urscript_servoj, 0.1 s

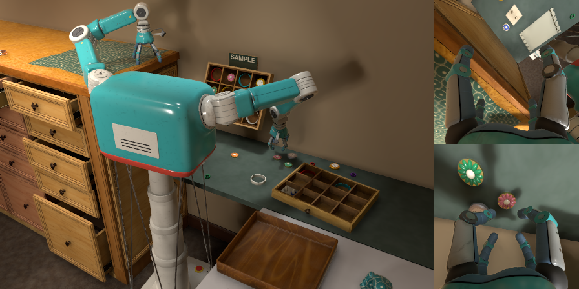R joints 84 62 -117 95 81 -34 1, 507 -340 72, 26 5 -96, 55 81 19, 52, tips 0 -33 123, 33 0 123, 0 33 123, -32 0 123. L joints 98 75 -60 106 -63 109 -31, 386 289 461, 0 0 -100, 0 -100 0, 126, tips 0 73 123, 73 0 123, 0 -73 123, -73 0 123. Torso joints 537. Base. Camera -1083 -797 1021, 78 38 -50, 43 -90 -2
servoj([1.4706, 1.0775, -2.0370, 1.6496, 1.4204, -0.6017, 0.0194]) # right
rq_move(150) # right
set_thumb([0.000, -0.033, 0.123]) # right
set_index([0.033, 0.000, 0.123]) # right
set_middle([0.000, 0.033, 0.123]) # right
set_ring([-0.032, 0.000, 0.123]) # right
servoj([1.7089, 1.3165, -1.0443, 1.8532, -1.1025, 1.9050, -0.5437]) # left
rq_move(0) # left
set_thumb([0.000, 0.073, 0.123]) # left
set_index([0.073, 0.000, 0.123]) # left
set_middle([0.000, -0.073, 0.123]) # left
set_ring([-0.073, 0.000, 0.123]) # left
set_torso([0.537])
set_base([0.000, 0.000, 0.0000])

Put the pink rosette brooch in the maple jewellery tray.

servoj([1.4611, 1.0065, -2.0041, 1.5161, 1.6869, -0.7533, -0.2029]) # right
set_ring([-0.033, 0.000, 0.123]) # right
set_base([0.000, 0.000, -0.0002])
